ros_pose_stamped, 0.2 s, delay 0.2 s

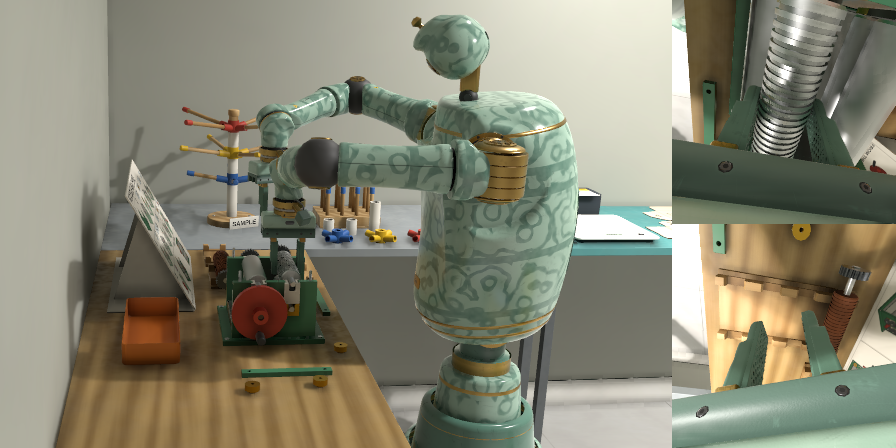R 456 -306 197, 1 0 -100, 88 48 1, 32. L 426 -64 130, 0 0 -100, 100 10 0, 41. Base. Camera 503 1817 708, -9 -97 -25, -100 8 5
right_pose: {position: {x: 0.4556, y: -0.3058, z: 0.1966}, orientation: {x: 0.511, y: 0.860, z: 0.002, w: 0.003}}
right_gripper: {position: 0.0323}
left_pose: {position: {x: 0.4257, y: -0.0637, z: 0.1303}, orientation: {x: 0.672, y: 0.740, z: 0.000, w: 0.003}}
left_gripper: {position: 0.0415}
base: {forward: 0.0000, left: 0.0000, turn_left: 0.000}

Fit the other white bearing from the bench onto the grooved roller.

right_pose: {position: {x: 0.4553, y: -0.3056, z: 0.1965}, orientation: {x: 0.511, y: 0.860, z: 0.002, w: 0.003}}
left_pose: {position: {x: 0.4255, y: -0.0641, z: 0.1227}, orientation: {x: 0.672, y: 0.740, z: 0.000, w: 0.004}}
left_gripper: {position: 0.0275}
